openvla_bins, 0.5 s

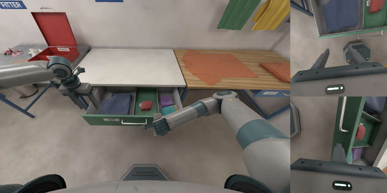R 75 195 730, 0 20 98, 0 -98 20, 0. L -328 59 581, 0 66 75, 100 0 -1, 80. Base. Head 0 49. Camera 799, 0 -66 -75

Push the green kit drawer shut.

125 131 140 134 127 129 0 128 128 128 128 128 128 159 128 128 128 128 128
